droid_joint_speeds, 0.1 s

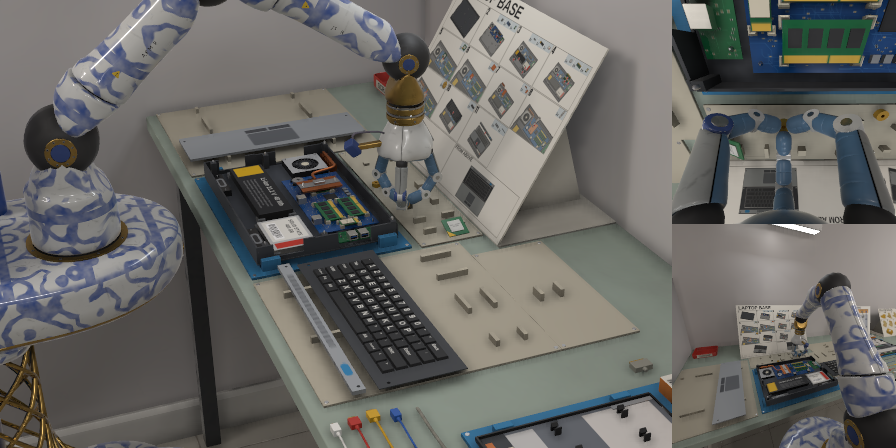R joints 10 39 -4 84 3 57 -74, 576 -113 13, -1 1 -100, 51 86 0, 9, tips 0 -12 132, 10 6 133, -11 6 133. Torso joints 448. Base. Camera -65 -1623 832, 29 84 -46, 94 -34 -3

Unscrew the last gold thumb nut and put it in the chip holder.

[0.00, 0.04, 0.00, 0.02, 0.00, -0.06, 0.00, 1.00, 0.000, 0.000, 0.000, 0.000, 0.000, 0.000, 0.000, 0.000, 0.000, -0.001, 0.000, 0.000, 0.00]
